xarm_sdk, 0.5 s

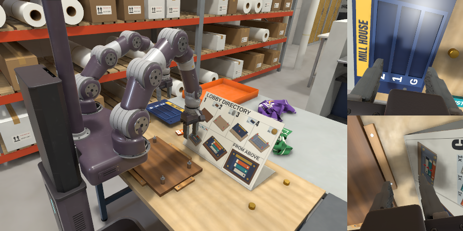R 419 -124 102, 0 0 -100, 100 -8 0, 44. L 557 256 128, 1 0 -100, -100 -3 -1, 70. Base. Camera -274 -797 714, 58 67 -47, 76 -65 2
right.set_servo_cartesian([419.0, -124.1, 101.8, 180.0, 0.1, 85.7])
right.set_gripper_position(395)
left.set_servo_cartesian([556.7, 256.1, 127.5, -179.6, -0.2, -88.6])
left.set_gripper_position(630)
base.move(0.0, 0.0, 0.0)

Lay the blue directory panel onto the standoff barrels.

right.set_servo_cartesian([419.3, -123.9, 101.6, 180.0, 0.1, 85.7])
left.set_servo_cartesian([563.3, 258.9, 55.8, -179.9, -0.3, -89.3])
